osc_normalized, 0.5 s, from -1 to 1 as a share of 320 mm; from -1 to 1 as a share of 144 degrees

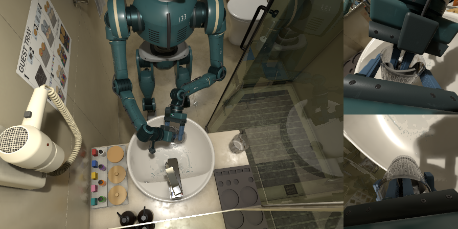R 524 3 917, -9 73 -68, -49 -63 -60, 10. L 526 -17 929, 84 -21 -50, -49 -67 -56, 82. Base. Camera 854 -99 1912, -41 8 -91, 13 99 3

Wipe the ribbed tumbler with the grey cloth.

[0.022, 0.008, 0.010, 0.019, 0.118, -0.130, 0.96, 0.000, 0.000, 0.000, 0.000, 0.000, 0.000, -0.32, 0.000, 0.000, 0.000]
